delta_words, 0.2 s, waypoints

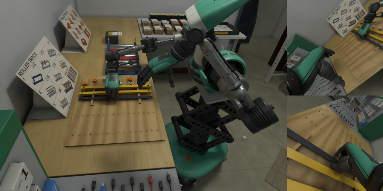R -125 682 844, 0 100 -1, 8 -1 -100, 8, tips 15 31 124, 16 64 125, 7 43 74, -10 40 66, -21 39 59. L 65 408 591, 0 100 0, 100 0 -5, 96, tips 15 12 123, 21 -106 124, 4 -106 125, -13 -107 122, -28 -104 102. Base. Camera 710, 3 62 78, 100 -4 0

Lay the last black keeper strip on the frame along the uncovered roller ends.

R right 0 close 8t501506498i501494498m500500499r500501499l500501499 L right 0 B500500500
